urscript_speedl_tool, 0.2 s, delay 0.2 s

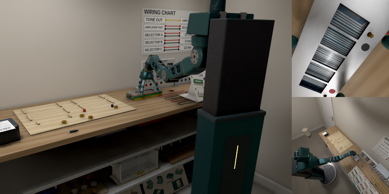R 12 459 1635, 1 100 1, 60 0 -80, 142, tips 0 -80 152, 69 40 153, -69 40 153. Base. Camera 503, 1 29 96, 100 -2 0

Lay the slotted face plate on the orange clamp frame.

speedl(in_tool([-0.130, 0.046, -0.092, 0.02, 0.00, -0.46]), a=5)
rq_move(34)
set_thumb([0.000, 0.000, 0.000])
set_index([-0.037, -0.021, 0.000])
set_middle([0.039, -0.022, 0.000])
set_base([0.000, 0.000, 0.00])
